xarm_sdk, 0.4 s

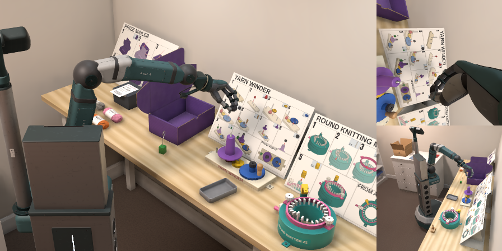R 263 -561 276, -26 -59 -76, 85 -51 11, 19, tips 16 28 124, 21 63 125, 4 61 125. Base. Camera -1577 -364 1313, 85 -2 -52, -2 -100 0
arm.set_servo_cartesian([263.0, -560.6, 276.5, 171.9, 39.6, 53.9])
arm.set_gripper_position(165)
arm.move_thumb(15.6, 28.5, 123.9)
arm.move_index(20.5, 63.5, 125.2)
arm.move_middle(3.9, 60.7, 125.3)
base.move(0.0, 0.0, 0.0)

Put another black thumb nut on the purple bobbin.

arm.set_servo_cartesian([273.7, -561.2, 193.6, 170.9, 39.7, 53.9])
arm.set_gripper_position(34)
arm.move_thumb(15.6, 36.5, 121.8)
arm.move_index(20.5, 58.0, 123.2)
arm.move_middle(4.9, 55.7, 122.3)
